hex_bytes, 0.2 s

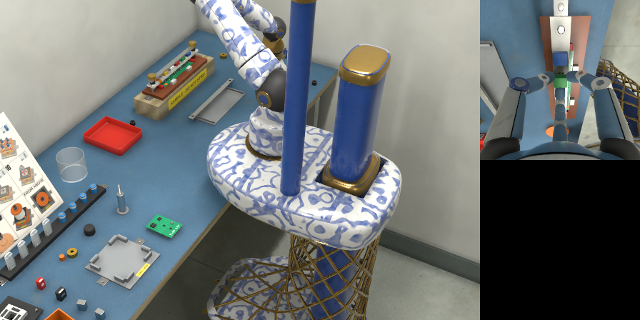R 108 1206 1761, 1 100 2, 50 2 -87, 20, tips 0 -18 147, 18 10 147, -13 8 146. Base. Camera 1275, 0 64 77, 100 0 0

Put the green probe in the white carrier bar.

7FC7FF83E81580B81CF6A800800800800800800800800800800800800
